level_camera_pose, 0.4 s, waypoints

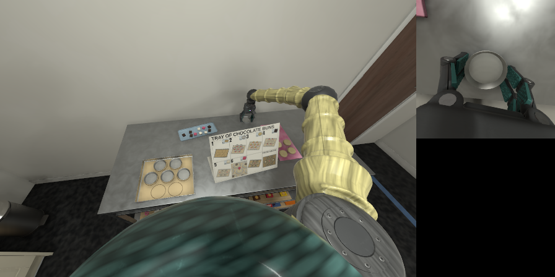R 323 797 882, 0 100 1, -100 0 4, 77. Base. Head -20 50. Camera 1627, 0 77 64, 100 0 0
R581699470500600501400500504077 B500500500 E500500

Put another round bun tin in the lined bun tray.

R573682465499600501400499503074 E501500
